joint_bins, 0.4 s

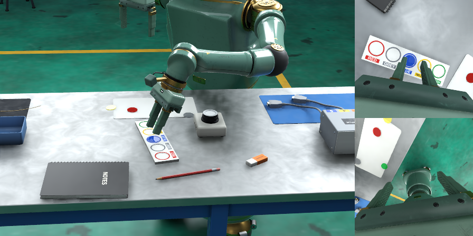R joints 139 19 -93 99 -97 114 -138, 462 -39 200, 0 0 -100, 0 -100 0, 110. L joints 99 40 -73 75 104 -90 34, 712 251 43, 37 -18 -91, -43 -90 0, 34. Torso joints 166. Camera 1820 1204 839, -70 -55 -46, -63 78 3

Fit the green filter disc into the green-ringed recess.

128 128 128 128 128 128 128 255 135 148 120 201 131 115 189 89 128
